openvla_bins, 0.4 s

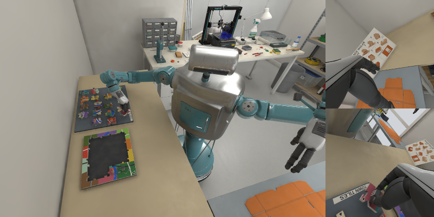R -240 8 1011, -6 73 68, 71 51 -49, 3, tips 15 33 125, 16 58 126, 6 44 65. L 431 151 536, -5 73 68, 58 -53 62, 96, tips 15 12 123, 21 -106 124, 4 -106 125. Base. Camera 1578, 5 -73 -68

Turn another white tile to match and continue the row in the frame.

123 157 78 123 194 188 0 128 128 128 128 128 128 128 128 128 128 128 128 128 128 128 255 128 128 128 128 128 128 128 128 128 128 128 128
